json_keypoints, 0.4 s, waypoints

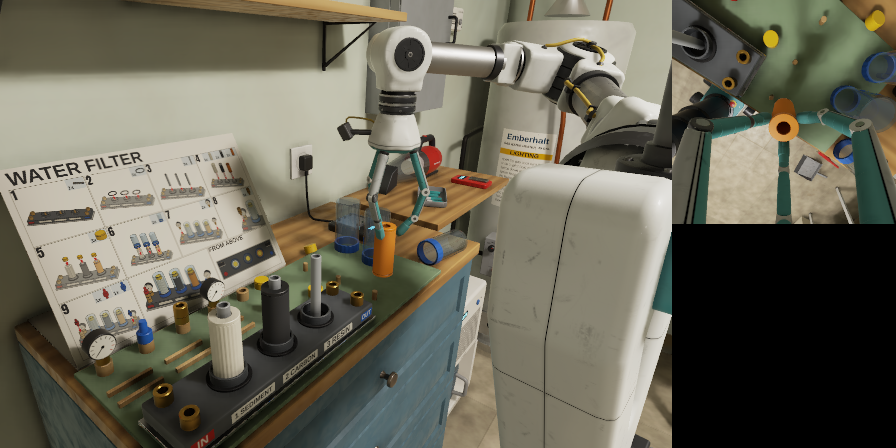R 398 -201 139, 0 0 -100, 21 -98 0, 33, tips 0 -24 199, 21 12 199, -17 10 199. Base. Camera -37 363 433, 66 -65 -38, -70 -71 2
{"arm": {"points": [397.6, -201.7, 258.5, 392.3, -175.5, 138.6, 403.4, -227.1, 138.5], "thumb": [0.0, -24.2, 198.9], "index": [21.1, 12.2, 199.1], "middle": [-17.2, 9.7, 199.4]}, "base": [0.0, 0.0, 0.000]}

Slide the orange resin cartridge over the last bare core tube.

{"arm": {"points": [389.8, -105.9, 334.4, 385.9, -87.4, 214.5, 393.7, -123.7, 214.4], "thumb": [0.0, -14.2, 195.9], "index": [7.1, 4.2, 195.1], "middle": [-3.2, 1.7, 194.4]}, "base": [0.0, -0.1, 0.000]}
